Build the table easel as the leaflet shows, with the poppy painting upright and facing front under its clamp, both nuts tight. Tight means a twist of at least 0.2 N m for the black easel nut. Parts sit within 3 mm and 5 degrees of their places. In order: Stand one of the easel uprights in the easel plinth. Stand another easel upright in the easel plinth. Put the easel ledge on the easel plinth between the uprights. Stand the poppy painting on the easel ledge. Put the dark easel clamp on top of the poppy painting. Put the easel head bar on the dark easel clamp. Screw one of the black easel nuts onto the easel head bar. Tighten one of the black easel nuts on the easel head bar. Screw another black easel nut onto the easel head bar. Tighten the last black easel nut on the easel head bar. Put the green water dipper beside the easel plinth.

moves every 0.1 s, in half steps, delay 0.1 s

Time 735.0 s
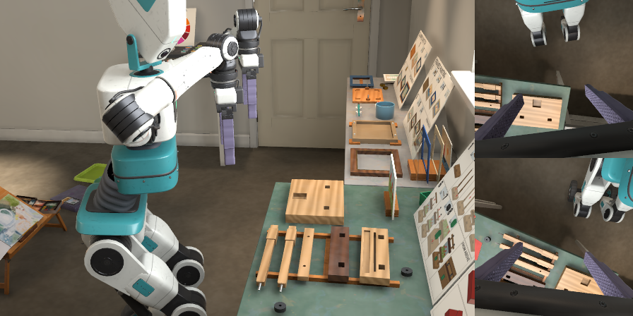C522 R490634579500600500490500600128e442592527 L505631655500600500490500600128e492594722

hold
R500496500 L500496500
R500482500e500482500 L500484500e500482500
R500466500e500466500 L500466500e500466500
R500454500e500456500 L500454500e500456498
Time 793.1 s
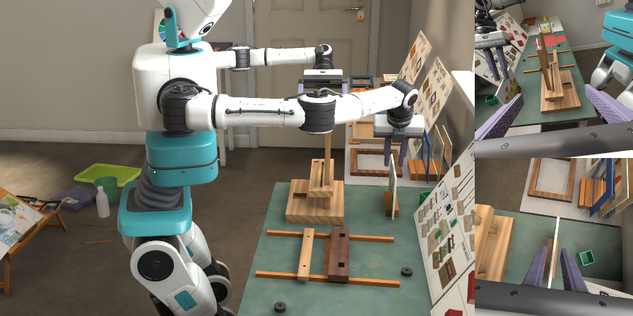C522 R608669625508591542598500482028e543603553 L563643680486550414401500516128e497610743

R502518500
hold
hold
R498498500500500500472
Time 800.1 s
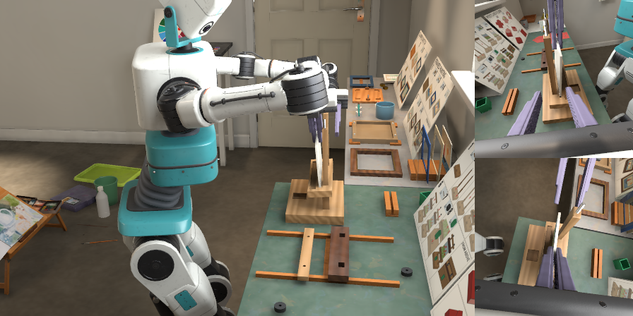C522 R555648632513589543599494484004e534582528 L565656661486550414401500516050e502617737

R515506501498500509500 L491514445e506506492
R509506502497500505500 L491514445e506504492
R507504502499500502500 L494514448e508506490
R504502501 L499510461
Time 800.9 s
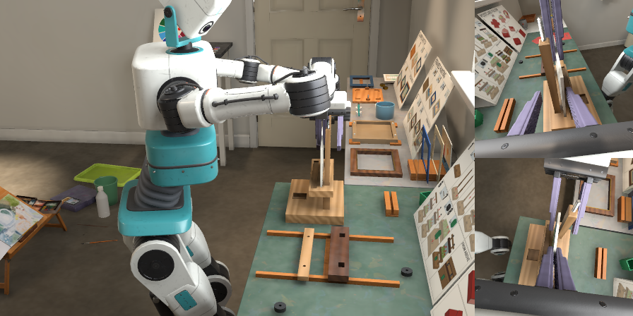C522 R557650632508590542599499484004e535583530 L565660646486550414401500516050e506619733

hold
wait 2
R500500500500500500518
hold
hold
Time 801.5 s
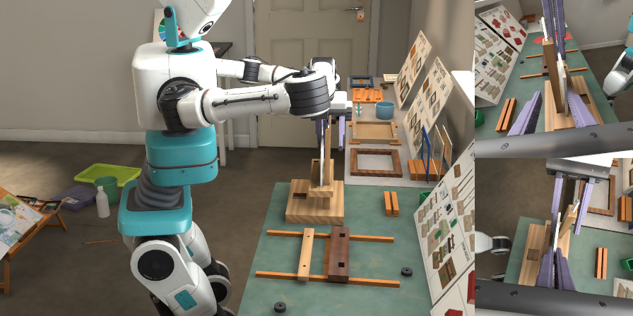C522 R557650632507590542599499484004e535583530 L565660645486550414401500516050e506619732

hold
hold
hold
R500490498
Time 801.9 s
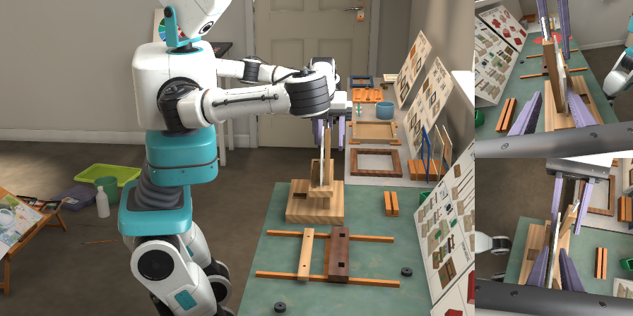C522 R557650632507590542599499484022e535583531 L565660645486550414401500516050e506619732

R500470498e494476499
R495446497e491468498
R485428496
R461436485498500500537
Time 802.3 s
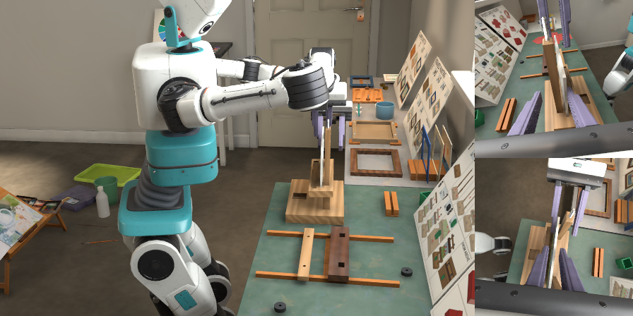C522 R556639631508590542599499484022e533578530 L565660646486550414401500516050e506619732

R432466473 L500500500
R422502457498500500500
R432528438496500501500
R445544427495500503500
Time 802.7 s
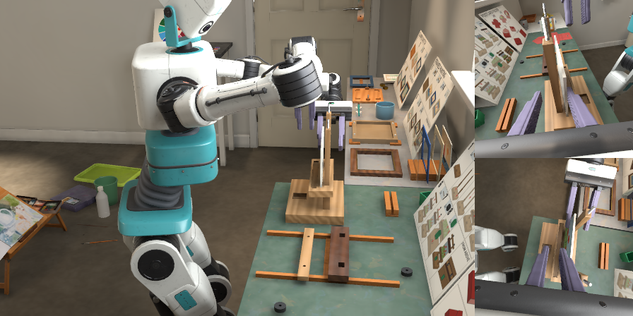C522 R541637622508591540599498484041e527576520 L565660646486550414401500516050e506619732

R454550421495500503500
R469556417495500503500e451526436
R490558416492500502500e452534440
R511558419492500502500e454540445
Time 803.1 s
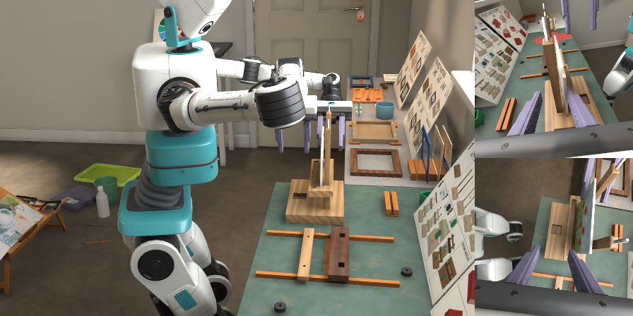C522 R534649604507593537599499484059e517583505 L565660646486550414401500516050e506619732

R528560421492500502500e455536451
R537558423494502501500
R541558424494502501500
R541558424494500501500
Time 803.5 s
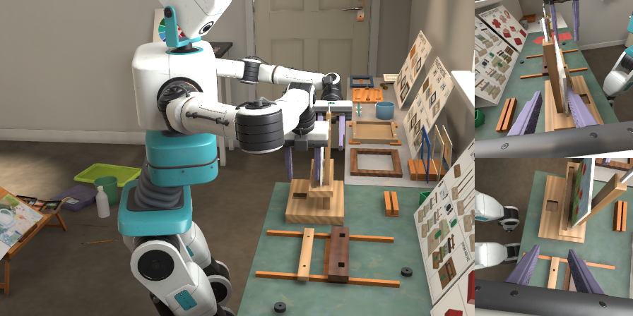C522 R542662587506594533599500483059e507591496 L565660646486550414401500516050e506619732

R543558424492500502500
R543558424
R543556424494502499500
R539556425494502499500
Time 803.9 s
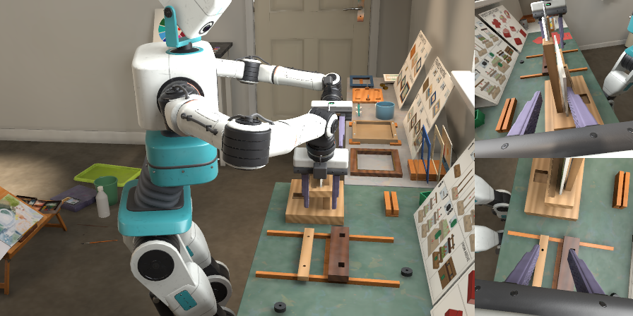C522 R551675570505595529599500483059e502596493 L565660646486550414401500516050e506619732

R538554429494500499500
R535544440494500499500e499502502
R525532457
R515518476
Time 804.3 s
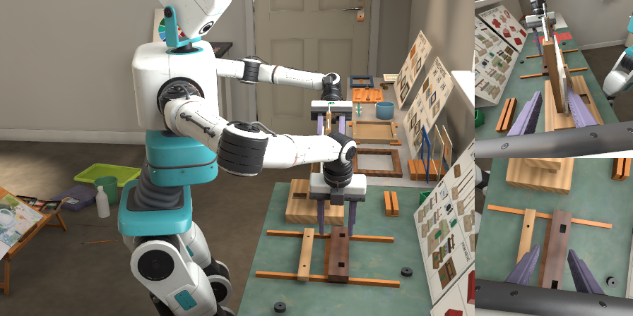C522 R558684557505596526599500483059e501597492 L565660646486550414401500516050e506619732

R505508488
hold
hold
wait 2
R500514502
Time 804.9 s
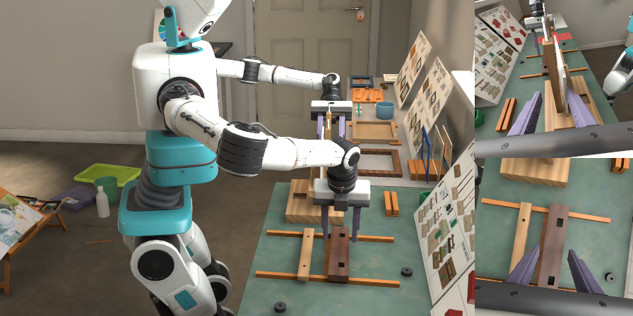C522 R559685556505597526598500483059e501598492 L565660646486550414401500516050e506619732

R500528502
R500538500498502500500
R498540500
R499536502
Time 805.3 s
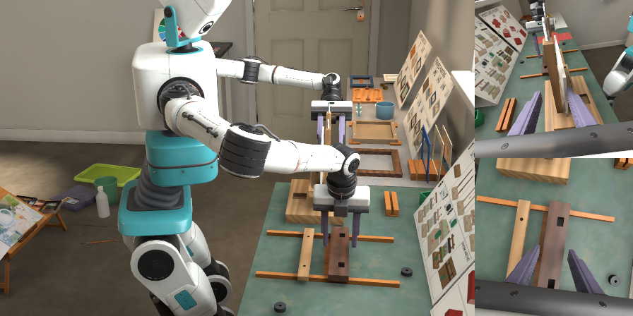C522 R559692556505597525598500482059e503600493 L565660646486550414401500516050e506619732

R500528500
R500514500
hold
R500500500
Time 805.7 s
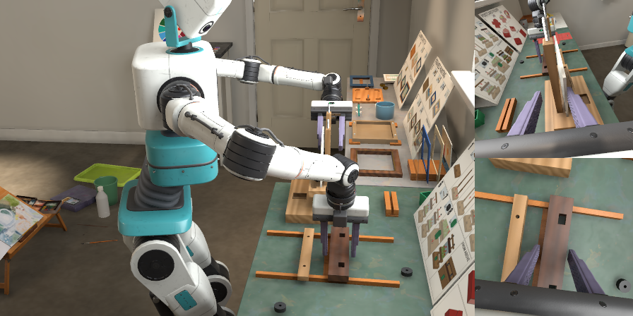C522 R559696556505597525598500482059e504601494 L565660645486550414401500516050e506619732

R500500500500500500460
R500500500500500500460
R500500500500500500460
hold
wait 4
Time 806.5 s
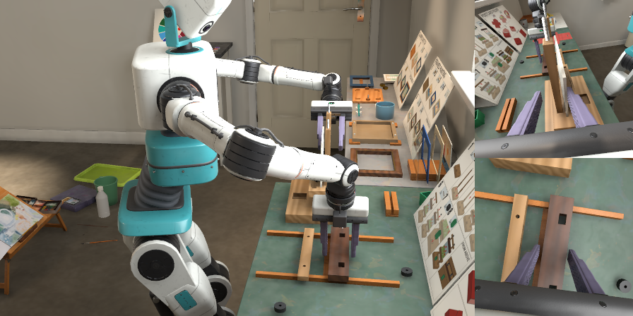C522 R559697556505597525598500482048e504601494 L565660646486550414401500516050e506619732

R500500500500500500490
R500500500500500500490
R500496500500500500490
R500482500
R502464500
R500450500
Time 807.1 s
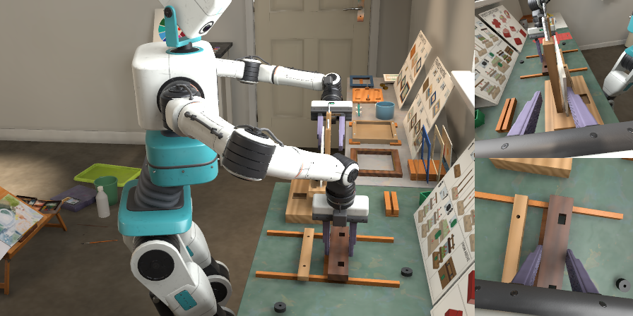C522 R559694556505597525598500482047e503600493 L565660646486550414401500516050e506619732

R500442500
R500450500
R500462502
R500480500
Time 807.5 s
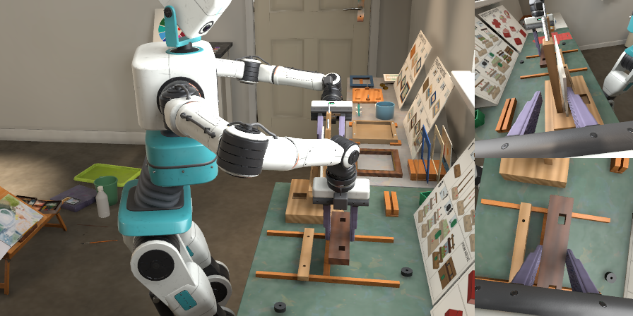C522 R559683556505597525598500482047e500598492 L565660646486550414401500516050e506619732

hold
hold
hold
R503480512
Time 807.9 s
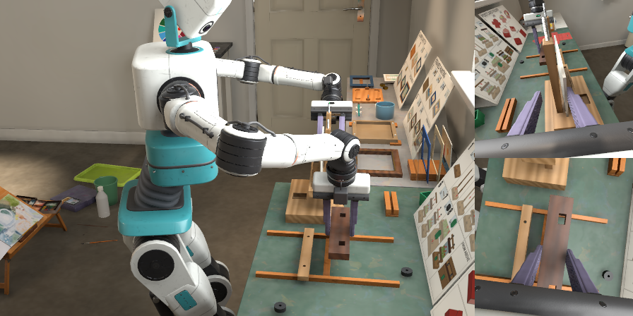C522 R559681556505597525598500482047e500598492 L565660646486550414401500516050e506619732

R508458525e514484509
R511436538e524472515
R513420546
R513410552
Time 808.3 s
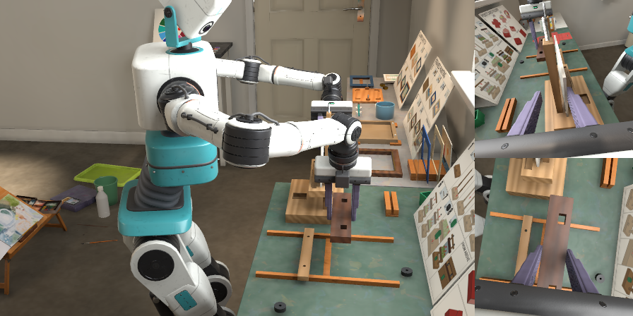C522 R561668564505597525598500482047e505593495 L565660646486550414401500516050e506619732

R513408554
R515408554502498501500
R515408554
R515408554
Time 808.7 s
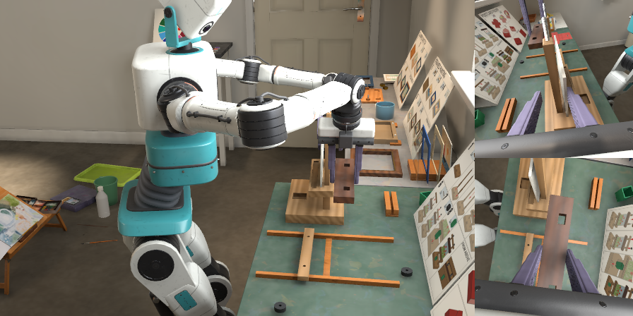C522 R564648575504597525598501483047e513586501 L565660645486550415401500516050e506619732

R516408556e535454543
R514410558e535450549
R511414563e534452554
R503426573500498498500e533456558
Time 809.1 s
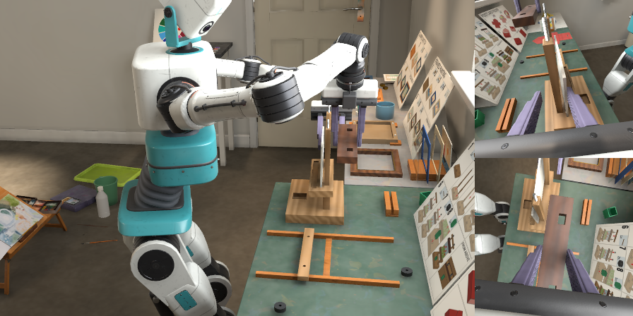C522 R567629588504597525598501483047e520575511 L565660646486550414401500516050e506619732

R498436583e532458564
R490452593e528462565
R483468599
R476480603
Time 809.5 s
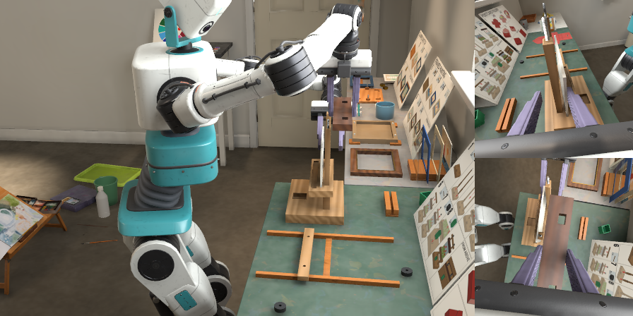C522 R565618608504597525599500484047e527567527 L565660646486550415401500516050e506619732

R475490601
R478502588
R482514570502498500500
R490530542
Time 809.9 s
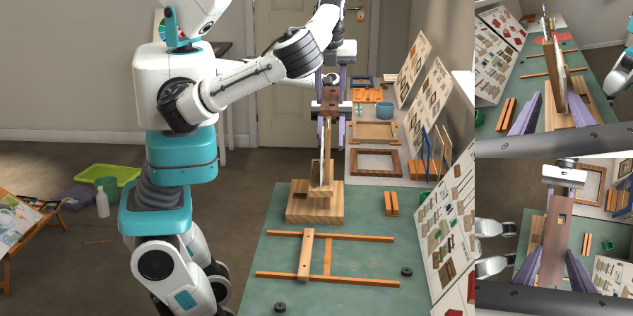C522 R560618628504597525599500484047e532564541 L565660646486550414401500516050e506619732

R496544517e508510506
R499546504
R498540500
R500522498
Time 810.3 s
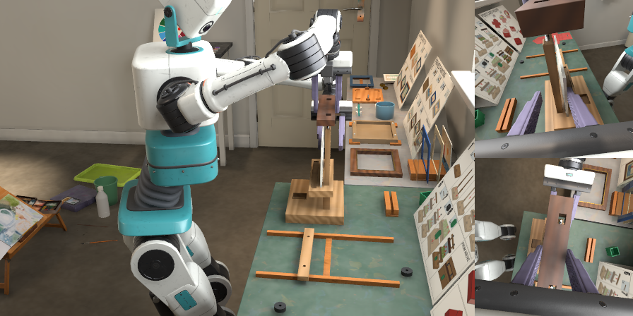C522 R559627630504597525599500484047e534567541 L565660646486550414401500516050e506619732

R500506498
hold
hold
R500504500
R500510500
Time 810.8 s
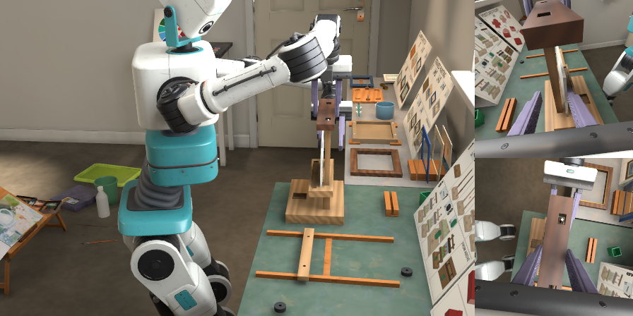C522 R559628630504597525599500484047e534567541 L565660646486550414401500516050e506619732

R500514500
R502514500
R500514500
R500512500
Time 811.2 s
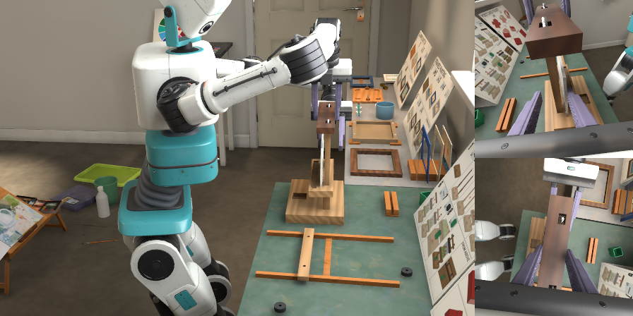C522 R560631630504597525599500484047e534569541 L565660646486550414401500516050e506619732

R500508500
hold
hold
hold
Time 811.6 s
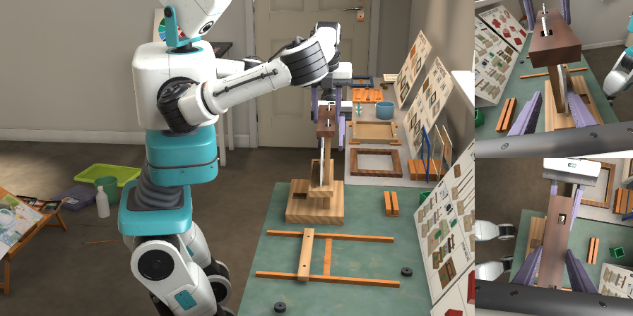C522 R560633630504597525599500484047e535569541 L565660646486550414401500516050e506619732

R500514500
R500530500
R500542500
R500542500
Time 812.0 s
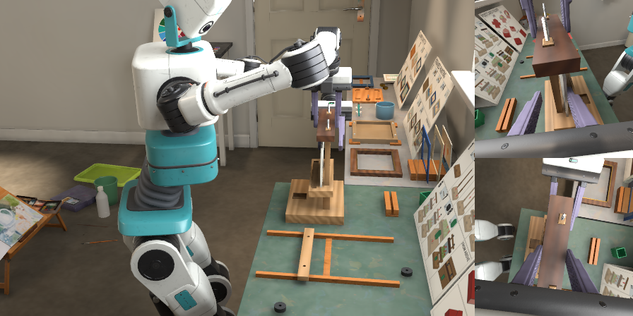C522 R560639630504597525599500484047e535572541 L565660646486550414401500516050e506619732

R500532500
R500520500
R500514500
R500512500
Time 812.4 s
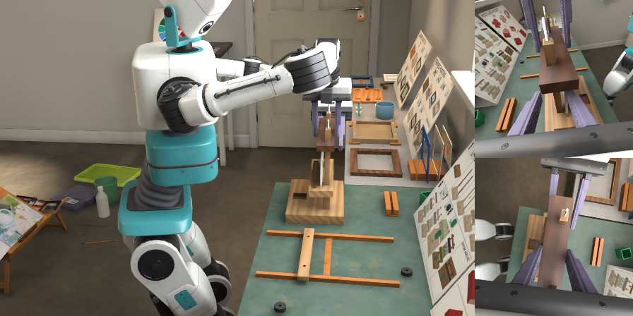C522 R560644630504597525599500484047e536574541 L565660646486550414401500516050e506619732

R500508500
hold
hold
R500502500500500500518
hold
